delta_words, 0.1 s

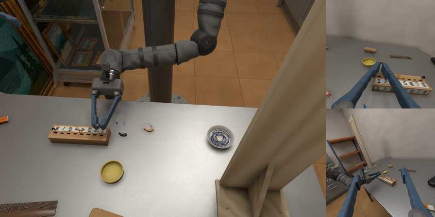R -515 376 596, 72 8 -69, -70 14 -70, 124. L -204 567 389, -9 21 -97, -99 3 10, 6. Camera 647, -1 78 62, 100 1 0

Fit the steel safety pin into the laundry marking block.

R right 0 L down 4 away 1 tipaway 1 ccw 1 tipleft 1 close 1
